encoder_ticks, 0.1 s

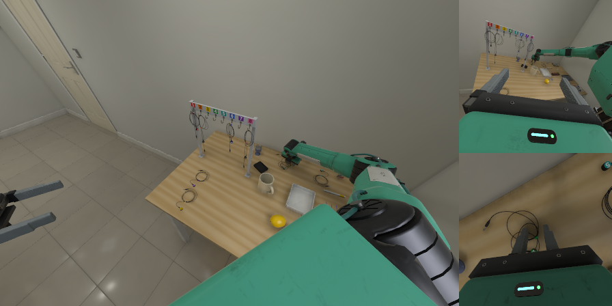R joints 29 63 -49 65 -133 59 84, 532 -729 34, 11 -40 -91, -96 -26 0, 32. L joints 14 57 -3 121 129 -62 137, 474 228 466, 13 -98 -15, -97 -16 18, 110. Torso joints 767. Base. Head -29 44. Camera 127 -41 782, 63 -35 -69, -48 -88 0
2377,2769,1486,2791,539,2725,2999,32,2212,2694,2016,3419,3521,1348,3606,110,767,0,0,2048,1721,2545

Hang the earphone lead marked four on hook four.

2377,2766,1485,2784,537,2720,2997,32,2212,2694,2016,3419,3521,1348,3606,110,767,0,0,2048,1721,2545
